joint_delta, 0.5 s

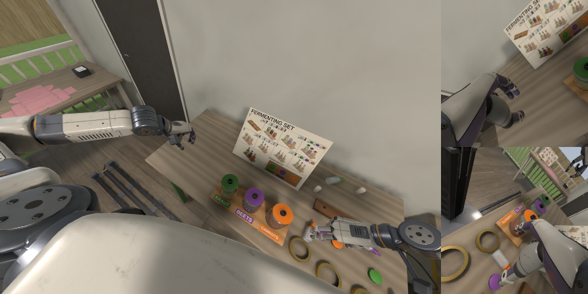R joints 40 85 -79 113 114 -45 -88, 313 -324 149, 0 0 -100, -4 100 0, 96, tips 15 -11 123, 24 105 125, 6 104 125, -10 40 66, -21 39 60. L joints 60 84 -78 130 55 -47 37, 440 299 278, 0 0 -100, -94 34 0, 33, tips 15 -23 125, 24 -71 125, 6 -71 125, -10 -40 66, -21 -39 60. Torso joints 914. Base. Head 20 52. Camera 120 26 768, 57 21 -79, 35 -94 0

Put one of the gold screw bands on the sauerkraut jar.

R467382419448409533433499t500500500i500500500m500500500r500500500l500500500 L500501500501500501500501t500501500i500499500m500500500r500500500l499500500 B500500500
